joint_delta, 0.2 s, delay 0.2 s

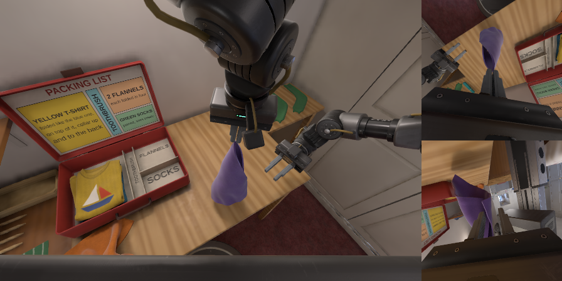R joints 80 47 -114 90 -42 68 19, 388 -210 170, -58 78 -25, -81 -59 3, 29. L joints 148 -10 -113 113 -39 32 -153, 369 -59 389, 14 -2 -99, 21 98 1, 2. Torso joints 747. Base. Head 0 52. Camera 125 0 686, 62 0 -79, 0 -100 0

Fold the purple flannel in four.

R485461476461511572453497 L498508490503523490358501 B500500500
